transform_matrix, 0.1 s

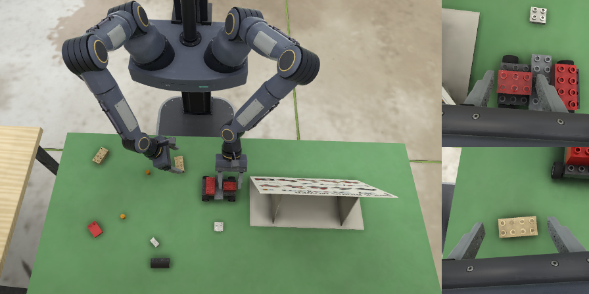R 446 -31 58, -10 51 -85, 98 19 0, 88. L 542 171 58, 57 0 -82, 1 -100 0, 58. Base. Camera 949 111 1214, -44 2 -90, -2 100 3
right matrix: -0.165 0.981 -0.104 0.446 0.839 0.195 0.509 -0.031 0.519 -0.003 -0.855 0.058; gripper: 0.088
left matrix: 0.821 0.009 0.572 0.542 0.008 -1.000 0.004 0.171 0.572 0.001 -0.821 0.058; gripper: 0.058
base: 0.000 0.000 0.000

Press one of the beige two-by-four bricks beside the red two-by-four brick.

left matrix: 0.820 0.009 0.572 0.543 0.008 -1.000 0.005 0.171 0.572 0.001 -0.820 0.058
